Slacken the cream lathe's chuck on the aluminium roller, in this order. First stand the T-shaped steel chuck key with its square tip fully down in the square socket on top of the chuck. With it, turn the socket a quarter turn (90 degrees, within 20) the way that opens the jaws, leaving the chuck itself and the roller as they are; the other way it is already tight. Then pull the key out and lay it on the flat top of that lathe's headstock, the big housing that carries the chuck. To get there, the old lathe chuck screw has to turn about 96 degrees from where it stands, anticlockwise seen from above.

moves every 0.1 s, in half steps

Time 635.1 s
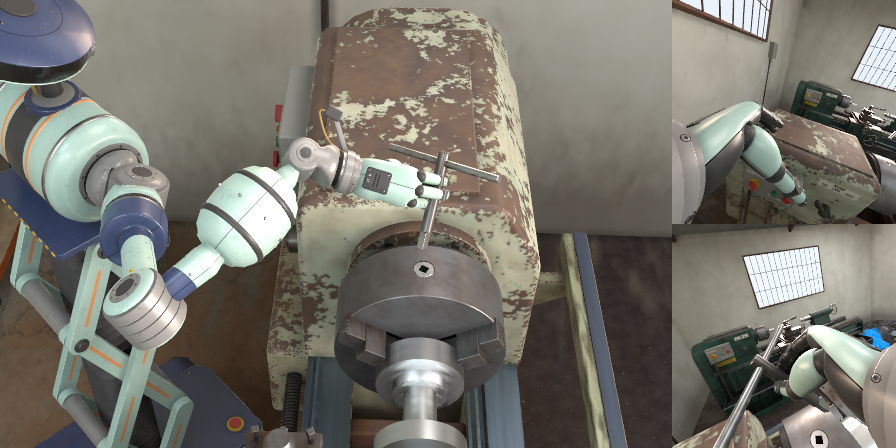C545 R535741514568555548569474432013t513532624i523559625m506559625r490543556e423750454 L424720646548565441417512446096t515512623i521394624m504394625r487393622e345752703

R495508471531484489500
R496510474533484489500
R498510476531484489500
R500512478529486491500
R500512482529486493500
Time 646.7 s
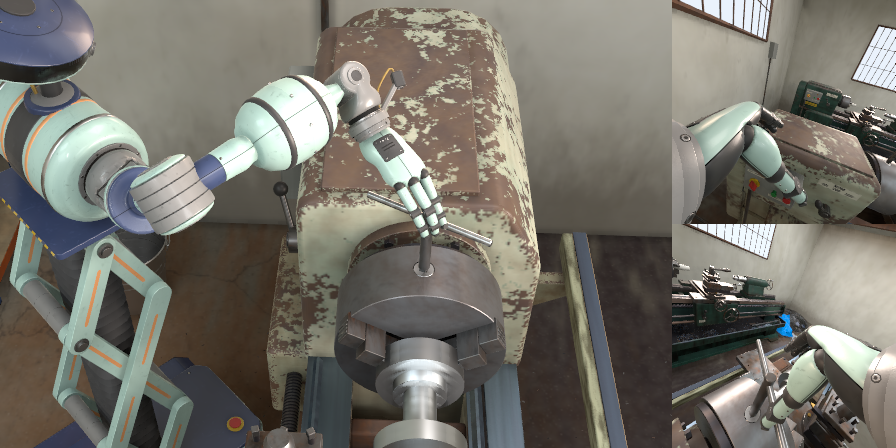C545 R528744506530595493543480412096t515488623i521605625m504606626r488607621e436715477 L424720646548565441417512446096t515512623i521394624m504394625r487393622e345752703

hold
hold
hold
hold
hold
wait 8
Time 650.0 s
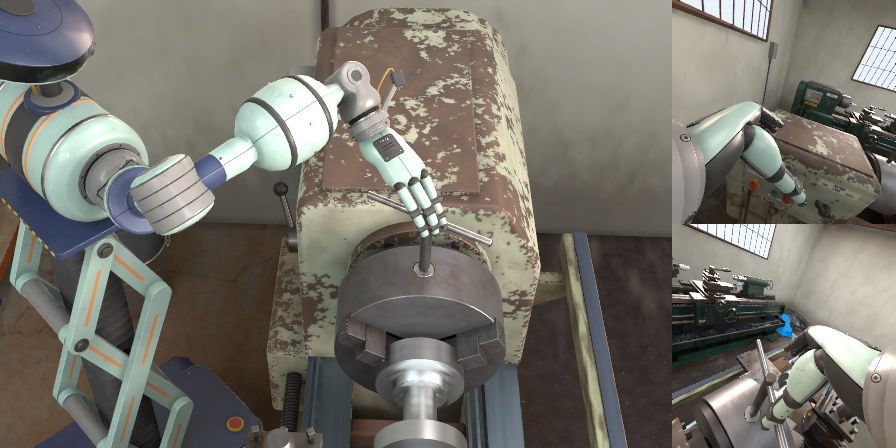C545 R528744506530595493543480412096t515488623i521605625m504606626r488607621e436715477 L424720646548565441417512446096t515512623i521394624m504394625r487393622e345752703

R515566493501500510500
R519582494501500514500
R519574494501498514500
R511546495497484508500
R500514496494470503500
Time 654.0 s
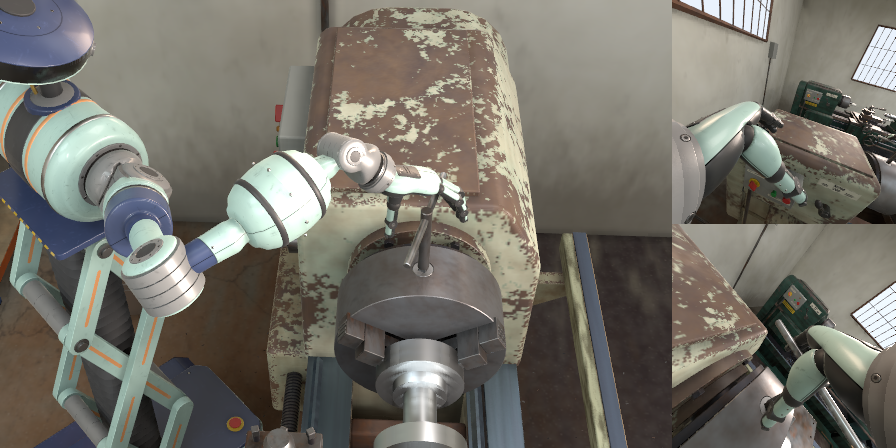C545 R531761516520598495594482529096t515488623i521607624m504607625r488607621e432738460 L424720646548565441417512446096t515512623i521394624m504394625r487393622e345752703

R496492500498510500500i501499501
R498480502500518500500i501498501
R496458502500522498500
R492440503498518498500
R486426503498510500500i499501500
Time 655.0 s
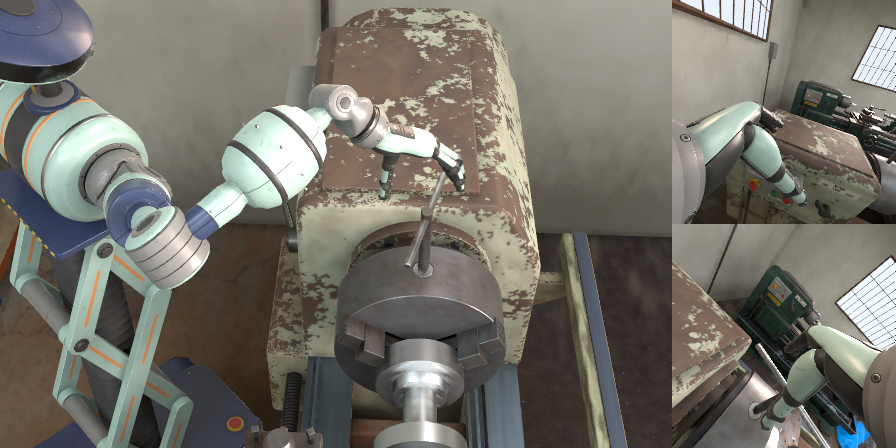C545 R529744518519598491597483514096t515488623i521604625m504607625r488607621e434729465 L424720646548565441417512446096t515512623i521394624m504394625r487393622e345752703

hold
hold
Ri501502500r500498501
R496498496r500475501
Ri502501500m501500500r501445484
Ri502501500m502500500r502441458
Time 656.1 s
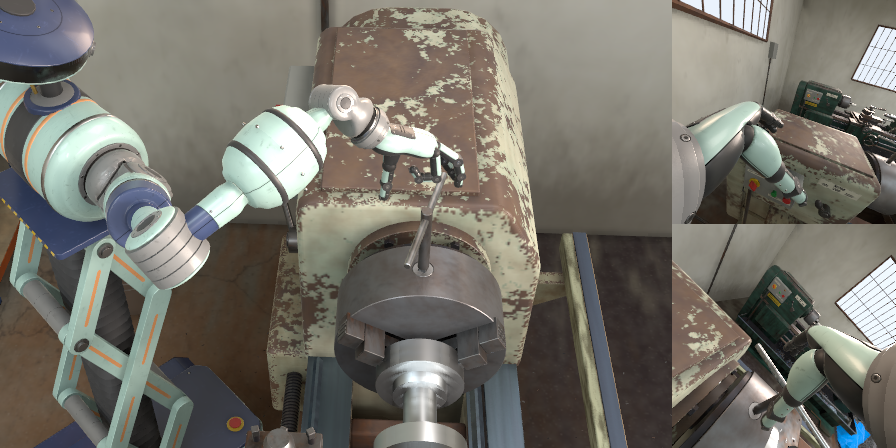C545 R529744518519598491597482515096t515488623i523606624m506607625r490540567e434729465 L424720646548565441417512446096t515512623i521394624m504394625r487393622e345752703

R492492495508506497500t500505501i500494501m500494500
R486486497513510495500t500508501i500491501m500491500
R484486496513516493500t500510501i500490500m500490500
R486488497513520489500t500510500i500491500m500489500
R486490497513524487500t500510500i500490500m500489500
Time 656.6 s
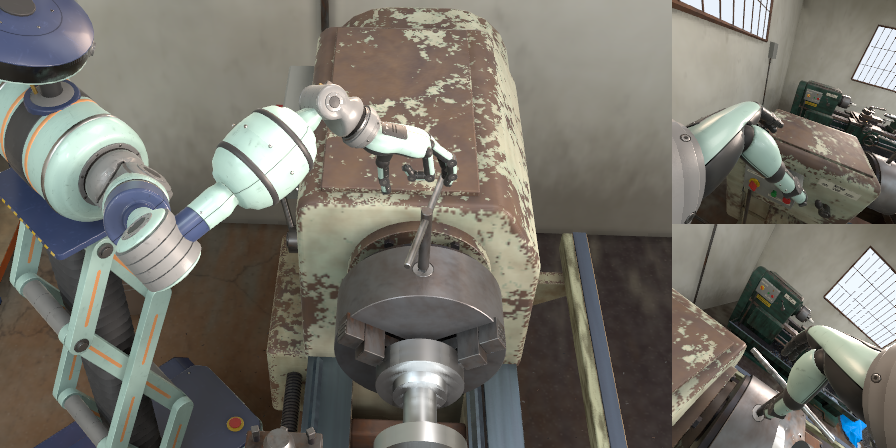C545 R527742518524597498597476501079t515500625i523593625m506594625r490540567e430729464 L424720646548565441417512446096t515512623i521394624m504394625r487393622e345752703

R486492497513524485500t500510500i500490500m500489500
R486494495514526483500t500511500i500489500m500489500
R485494493514528483500t500502500i500499500m500497500
R484494495512530481500t500507500i500497500m500497500r500500498
R484494495512532481500t500499500m500498500r500500499
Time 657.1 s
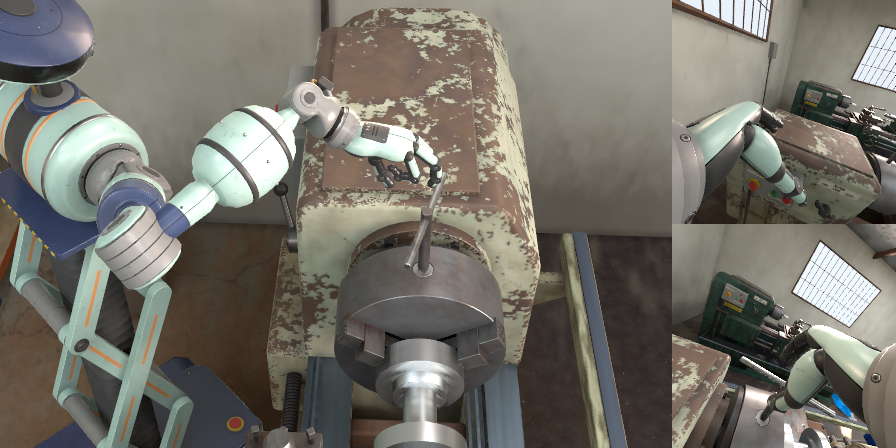C545 R525740518538592502589463473057t515511625i523583625m506582625r490540566e424726463 L424720646548565441417512446096t515512623i521394624m504394625r487393622e345752703

R484496495512532481500t500503500i500495500m500495500
R484498495510532481500i500499500m500499500r500500501
R486500495510532483500t501513499i500495500m500495499r500500499e544490520
R486500495512534483500t500501500i500498500m500499500r500500501e556494519
R488502495511534485500t499500500i500499500e551482529
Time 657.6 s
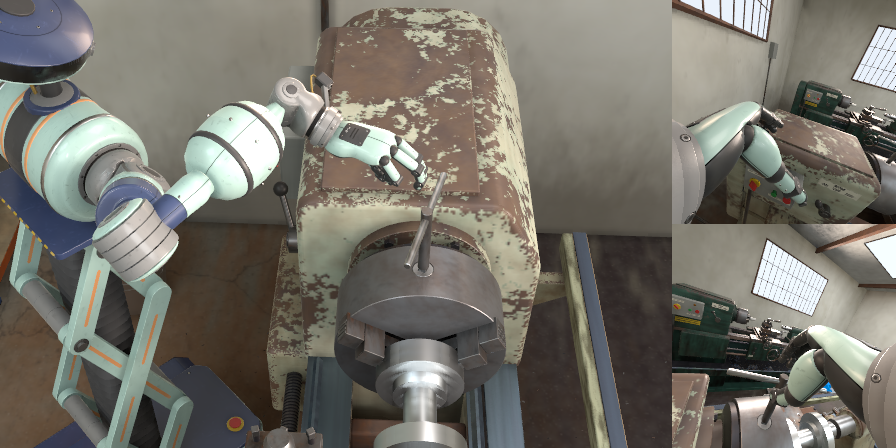C545 R522740517553584498570454444042t516519624i523577625m506577625r490540565e424725465 L424720646548565441417512446096t515512623i521394624m504394625r487393622e345752703

R489502493511534485500t499497500i501500500r500500501
R487502493511534485500
R486502495513532487500
R487504493513532487500
R489506491515532487500
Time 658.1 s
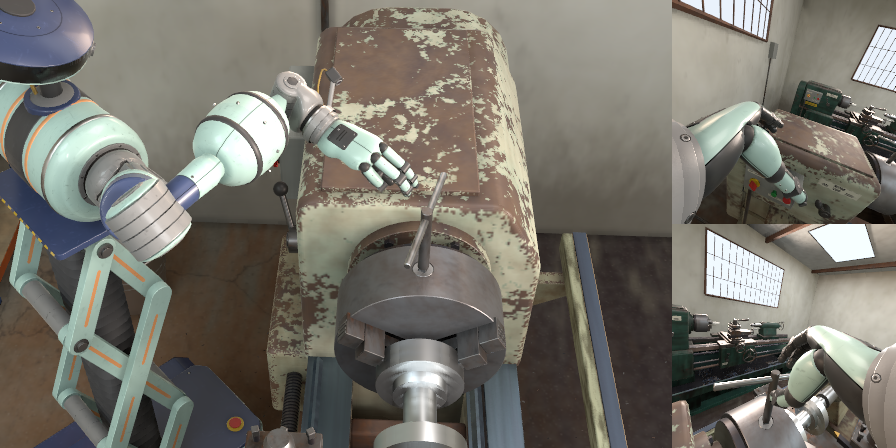C545 R520741516562578490543455422046t515516624i524577625m506577625r490540566e429719470 L424720646548565441417512446096t515512623i521394624m504394625r487393622e345752703

R491508489517532488500e542464548
R493508491517532488500
R491506493517532486500
R491510493520530484500
R493510491520530484500e544482540
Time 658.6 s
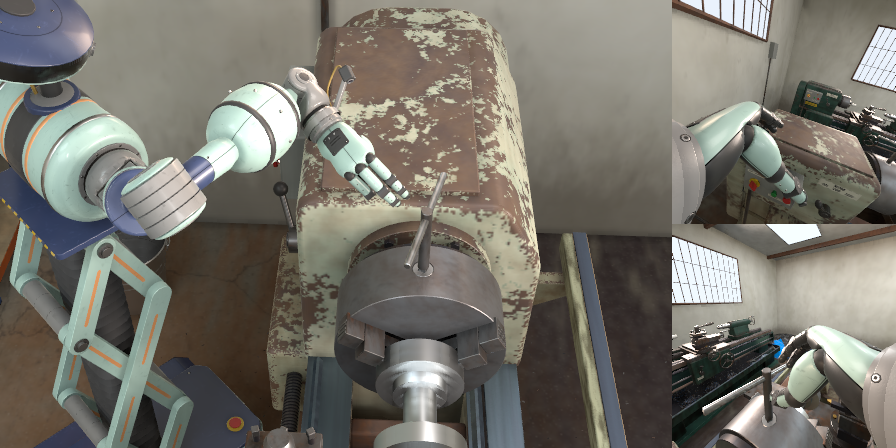C545 R518743514568572483512466407046t515516624i524577625m506577625r490540566e434715476 L424720646548565441417512446096t515512623i521394624m504394625r487393622e345752703

R493512489518530484500e542478544
R493512491518528482500e538474548
R493514493518528480500e531468553
R495514493516528479500e535474552
R495516493514526479500
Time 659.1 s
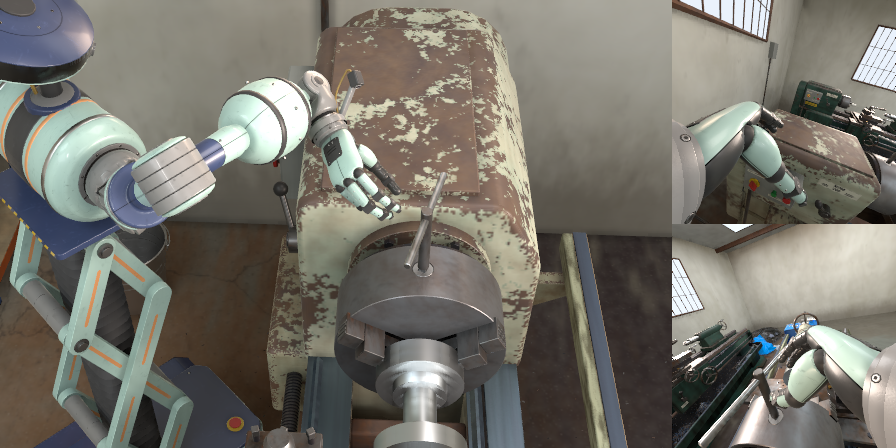C545 R518747513574563475482483403046t515516624i524577625m506577625r490540566e437710482 L424720646548565441417512446096t515512623i521394624m504394625r487393622e345752703

R497516492512524479500
R499518490510524479500e542486546
R501520490508522481500e537476556
R499522492506518480500e539486550
R501530494502510480500
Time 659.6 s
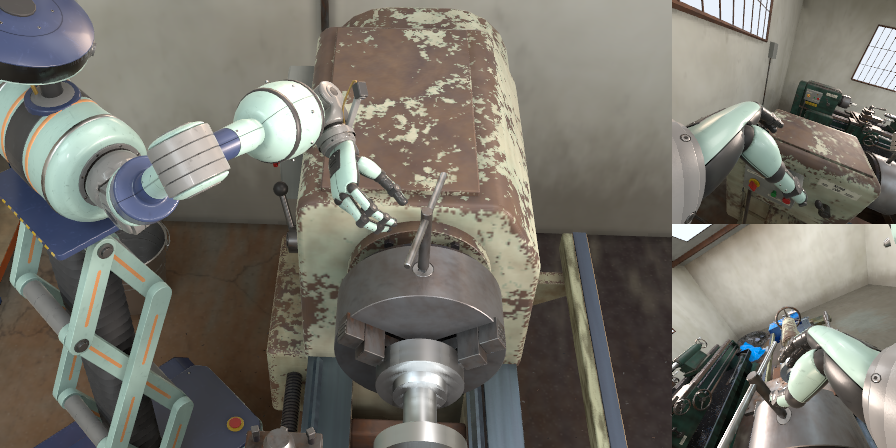C545 R518752511579551465461497408046t515516624i524577625m506577625r490540566e441708488 L424720646548565441417512446096t515512623i521394624m504394625r487393622e345752703

R505538490498504480500
R509542487496500482500
R511540487496500484500
R505524492
hold
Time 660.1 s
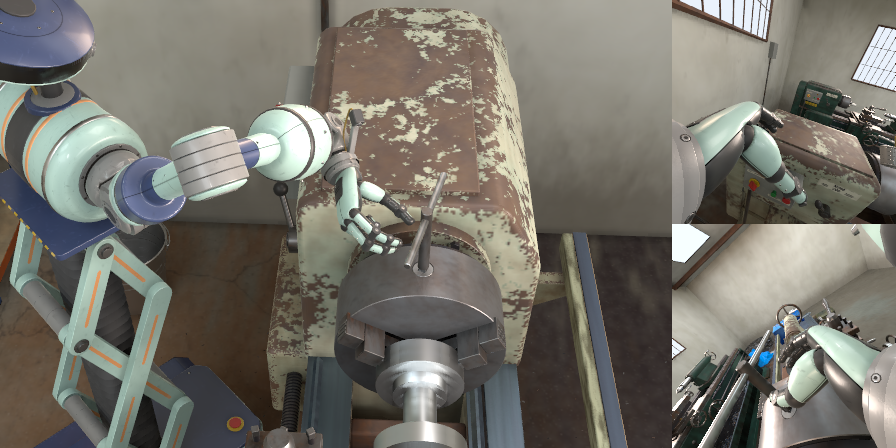C545 R521762510585537462459501409046t515516624i524577625m506577625r490540566e448711490 L424720646548565441417512446096t515512623i521394624m504394625r487393622e345752703

hold
R496496496
R501498494t500502500i499498500m500498500
R517500490t500505500i499495500m500495500
R533500487i500495500m500495500
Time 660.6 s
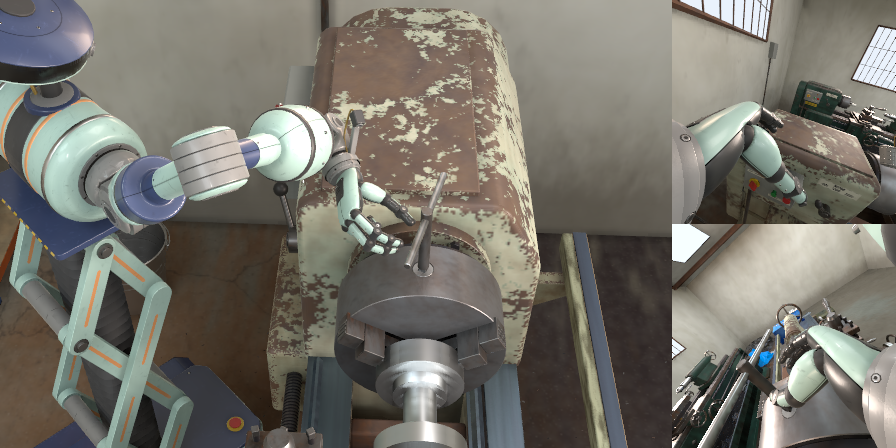C545 R523762509584538462459501409042t515518624i524575625m506575625r490540566e448711490 L424720646548565441417512446096t515512623i521394624m504394625r487393622e345752703

R537500487498500500500t500505500i500495500m500495500
R531500489t500504500i500495500m500495500
R519498492t500504500i500495500m500495500
R509498495500498500500t500504500i500495500m500495500
Rt500504500i500495500m500495500
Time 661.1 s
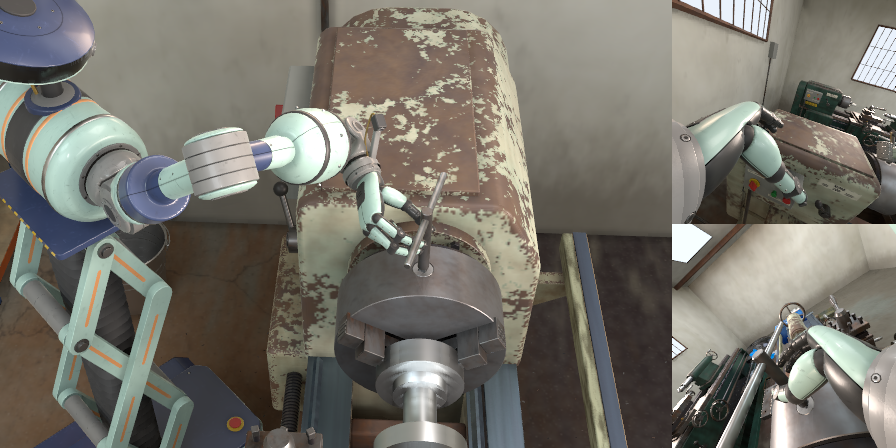C545 R530762508584538462459500409028t515525624i524567625m506567625r490540566e451713491 L424720646548565441417512446096t515512623i521394624m504394625r487393622e345752703

R496496496t500504500i500495500m500495500
R496496496t500504500i500495500m500495500
Rt500505500i500495500m500495500
Rt500499500i500495500m500495500
Rt500499500i500494500m500495500
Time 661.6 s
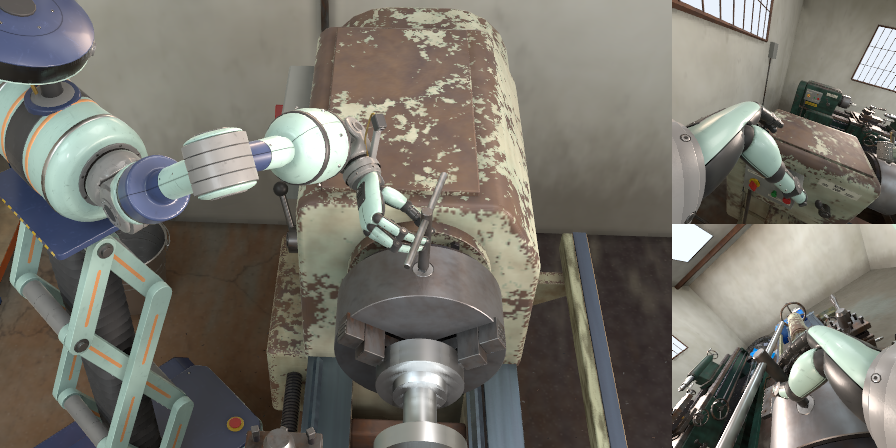C545 R530762508585538462459500409017t515528625i524560626m506560626r490540566e451713491 L424720646548565441417512446096t515512623i521394624m504394625r487393622e345752703

Ri500494500m500499500
Rt501508499i499497499m500498499
Rt502519495i499495497m500494497r500500497
Rt503528490i498490495m499489494
Rt503528489i498487494m499487493r500500497
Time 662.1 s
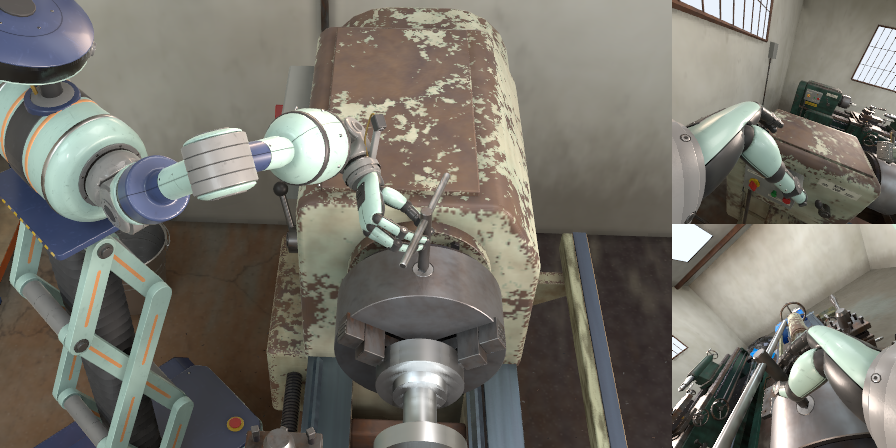C545 R530762508585538462459500409013t515529625i524557625m506558625r490540565e451713491 L424720646548565441417512446096t515512623i521394624m504394625r487393622e345752703

Rt503527490i497487495r500500497
R496494496m499486494
R496486496r500500497
R496476496m500487494r500501497
R496468498
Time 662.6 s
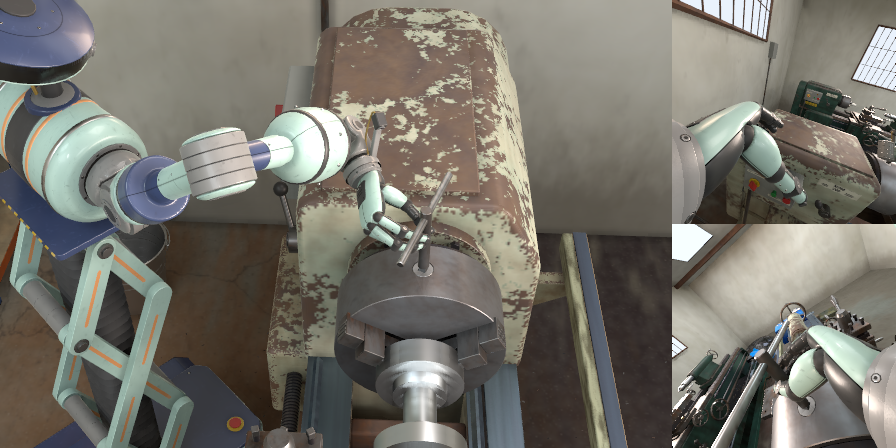C545 R531761507584538462459500409012t514530624i523557625m505557625r490540560e450712491 L424720646548565441417512446096t515512623i521394624m504394625r487393622e345752703

R494468497r500501497
R494466497
R494466497
R496464500498498498500t503528489r500501499
R496462504498496500500
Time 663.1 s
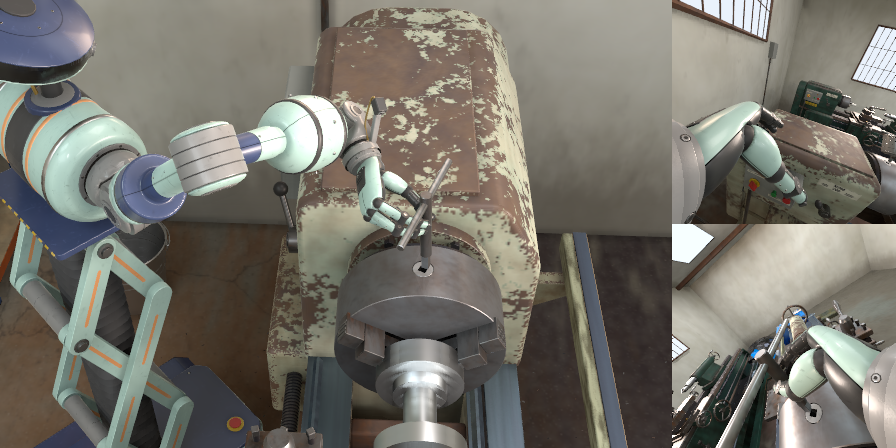C545 R530754508585538462459500409012t514530624i523556625m507558625r490541557e447710491 L424720646548565441417512446096t515512623i521394624m504394625r487393622e345752703

R495464508495492506500
R493470511493488509500
R493474515493486513500
R495474516493484515500
R496476518492484517500
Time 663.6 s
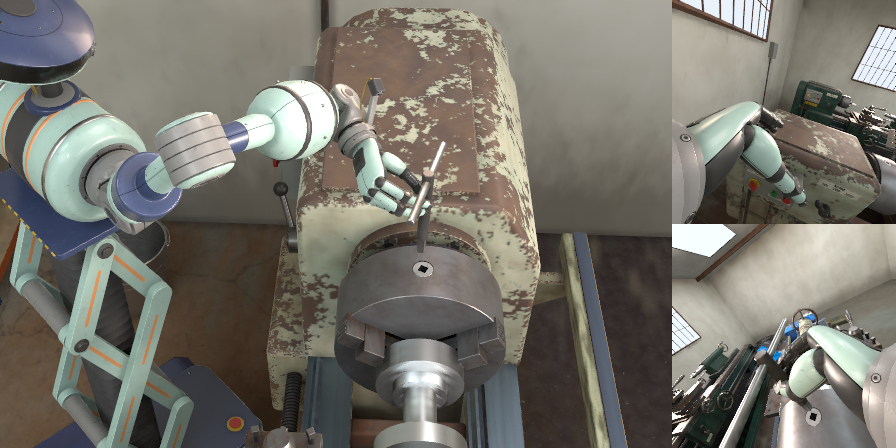C545 R530746512584544469470491405012t514530624i523556625m507558625r490542556e442706491 L424720646548565441417512446096t515512623i521394624m504394625r487393622e345752703

R496478522492484519500t505528489r500501499
R495478528490482521500e524500520
R495480532490480523500e531508513
R495482534488480525500e530500525
R495482536485480527500
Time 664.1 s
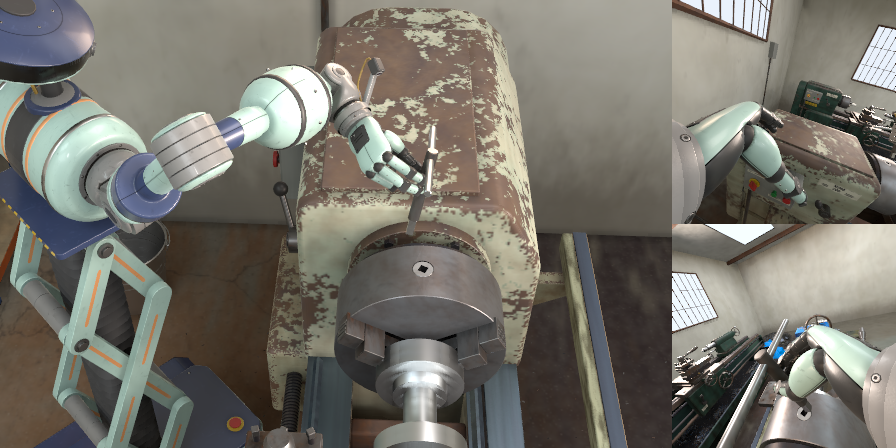C545 R530743520578559478490477403012t514530624i523556625m507558625r490543555e442706491 L424720646548565441417512446096t515512623i521394624m504394625r487393622e345752703

R496484542485478527500e528490541
R496486546485478527500e541502534
R496488546483478527500e540500540
R498492546483480527500
R497492550483480527500
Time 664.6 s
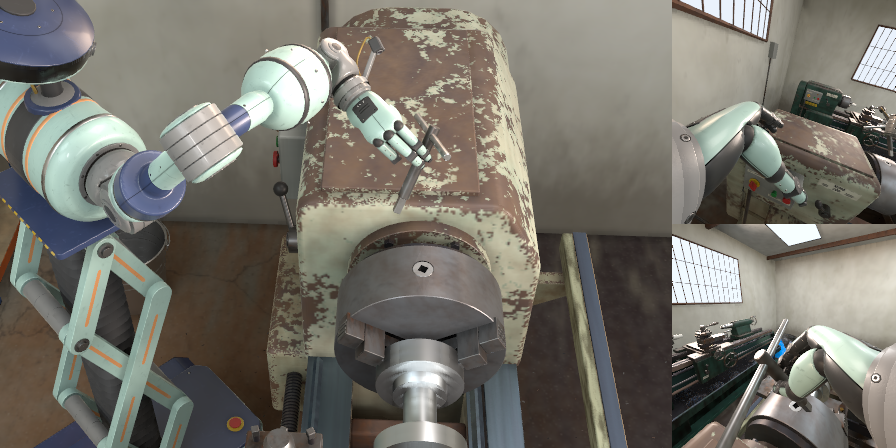C545 R530741533565574482516463408012t515530624i523556625m507558625r490543555e445705495 L424720646548565441417512446096t515512623i521394624m504394625r487393622e345752703

R495494554486478525500e539496554
R493496556486478525500e548506549
R495500554487480527500
R499502552487480529500
R499504554487478529500e542500564
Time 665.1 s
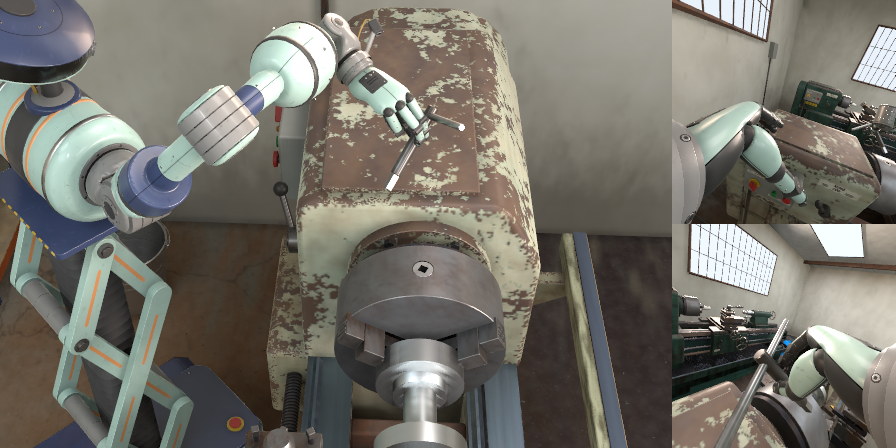C545 R529742547550585482540459418012t515530624i523556625m507557625r490543555e450704504 L424720646548565441417512446096t515512623i521394624m504394625r487393622e345752703

R497504556489478527500e549510559
R495508554489480527500e542508564
R497510552489480529500
R497512552489478529500
R497514550489478527500e544516564
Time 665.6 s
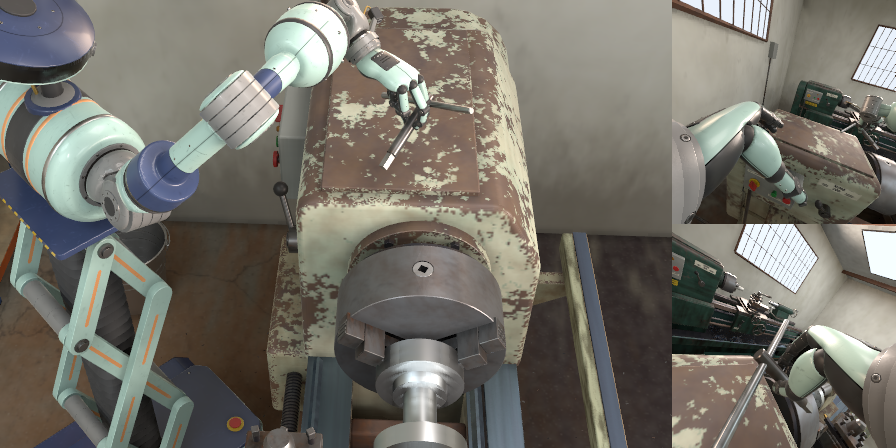C545 R529746564527594479568466435012t515530624i523556625m507557625r490543555e457705514 L424720646548565441417512446096t515512623i521394624m504394625r487393622e345752703

R495516548489480527500e548524563
R498520542489480527500
R498522540489480527500
R496522538490482525500
R497522536490482521500i498489495m498487493e534522564
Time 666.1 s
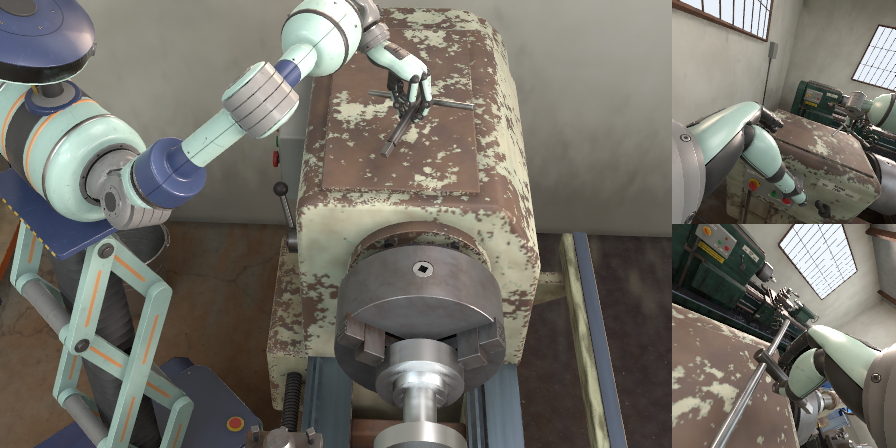C545 R528753576507596471585479452012t516530624i523557625m507557625r490543555e464708524 L424720646548565441417512446096t515512623i521394624m504394625r487393622e345752703

R497522530490484519500e539532556
R498524524490486517500e533530555
R498526522491486515500
R496524520493486513500
R494526518497488510500
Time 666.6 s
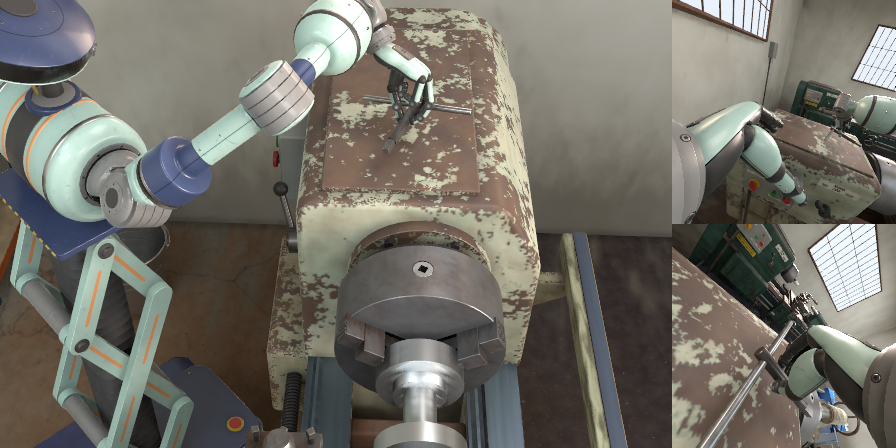C545 R528760584497593463594490466012t517530624i524557625m507557625r490543555e469713531 L424720646548565441417512446096t515512623i521394624m504394625r487393622e345752703

R493528513499492506500
R493530509
R496528504
R498522502
R496514500t500528489m498488494
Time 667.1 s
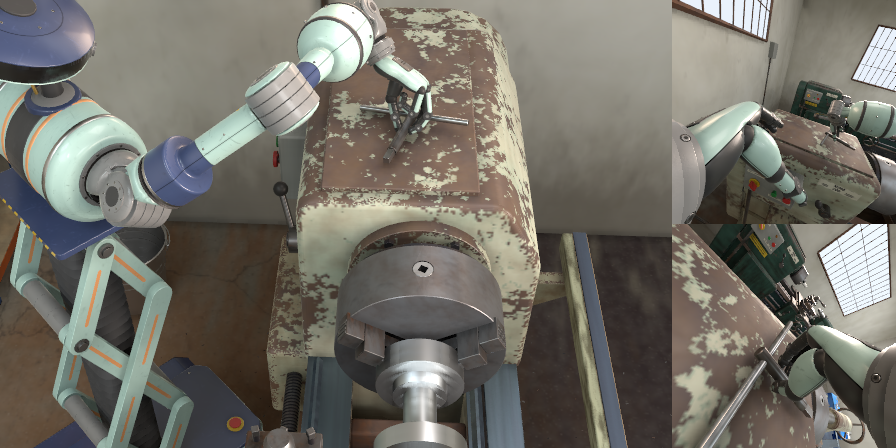C545 R528769587495592462595492470012t517530624i524557625m507557625r490543555e471715533 L424720646548565441417512446096t515512623i521394624m504394625r487393622e345752703

R494506497
hold
hold
hold
R498498496500500502500t501519493i499491497m501492496
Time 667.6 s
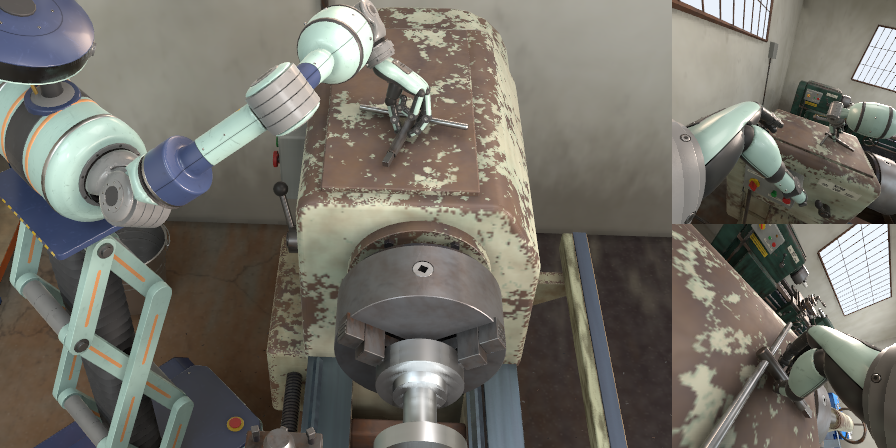C545 R528770587496592462595492470012t516531624i524558625m505557625r490543555e471715533 L424720646548565441417512446096t515512623i521394624m504394625r487393622e345752703

R498496496t500506498i500497499m500497499
R496496496t500499500i500501500m499500500
Rm499501500
R496494496i500502500
R496492498t500500499m500502500
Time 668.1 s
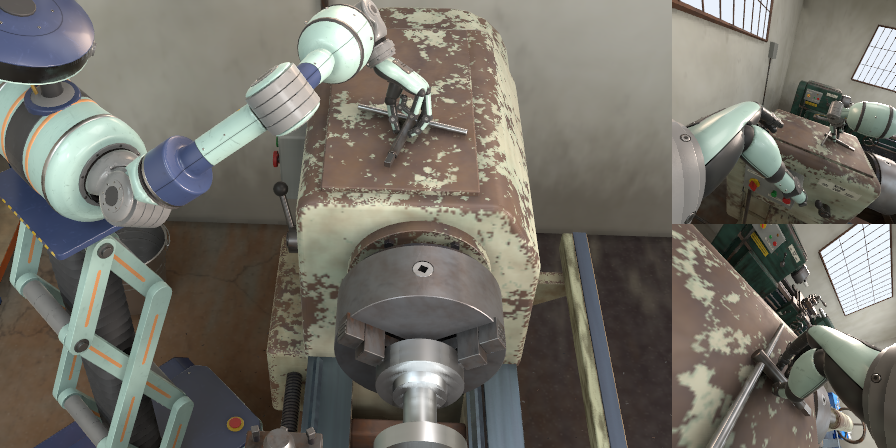C545 R528770587495592462595493470016t516528625i524559625m504558625r490543555e471715533 L424720646548565441417512446096t515512623i521394624m504394625r487393622e345752703

R496488498t500498500i500503500m500504500
R496482496t500495500i500508500m500508500r500499503
R496470496t499492500i500511500m501511500r500499505
R492456495t499491500i500512500m501512500r500499505e504502526
R485442493t500491500i500511500m501512500r500499505e502500522
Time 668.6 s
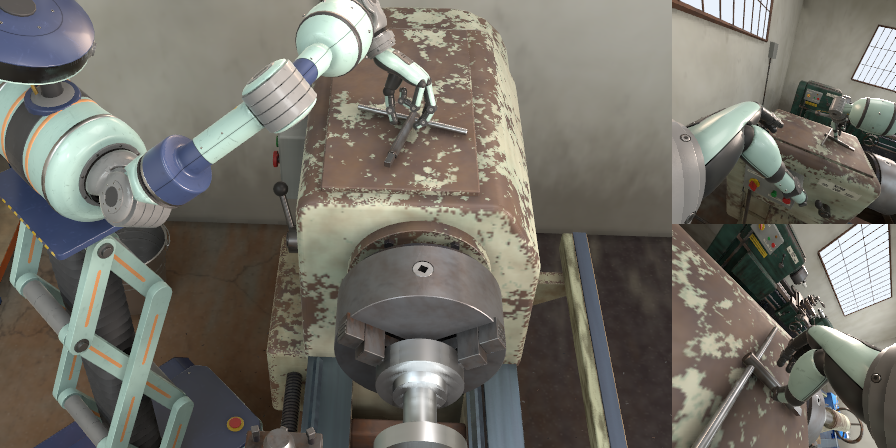C545 R527763586495592462595493470035t515520624i524571625m505570625r490542560e470714533 L424720646548565441417512446096t515512623i521394624m504394625r487393622e345752703

R477434488t500490500i500511500m501512500r500499505e496494520
R463430484t500491500i500510500m501510500r500499504e489488515
R450428479r500499503e483482508
R440438474m500503500e482480502
R434450474e482484498
